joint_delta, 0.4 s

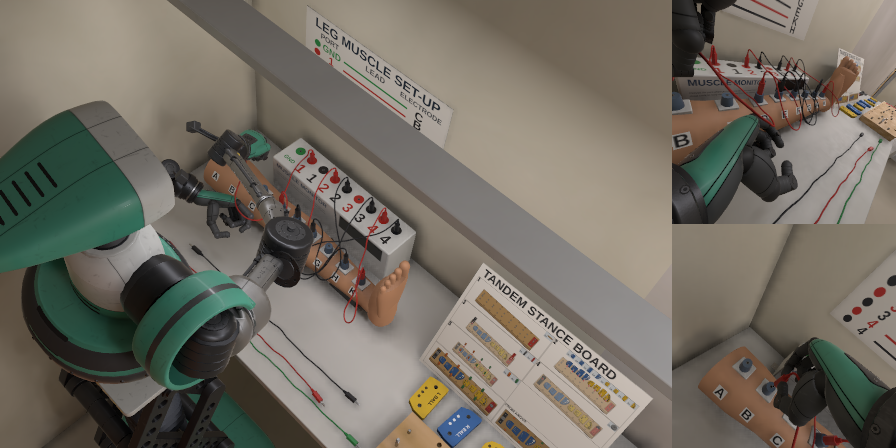R joints 68 -13 -92 61 31 -60 76, 483 244 996, 4 13 -99, 97 25 8, 1, tips 17 34 107, 18 55 110, 7 45 63, -10 42 56, -22 42 51. L joints -12 14 6 99 77 -72 -15, 347 129 921, -28 -77 -57, -94 34 0, 11, tips 18 -28 107, 18 -66 108, 6 -43 74, -10 -40 66, -22 -39 60. Torso joints 417. Base. Camera -265 -710 2420, 44 38 -81, 71 -70 6

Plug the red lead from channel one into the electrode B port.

R489495495482486520505499t504526482i506475479m500500500r500501499l501499501 Lt500501500i500499500m500500500r500500500l500500500 B500500500
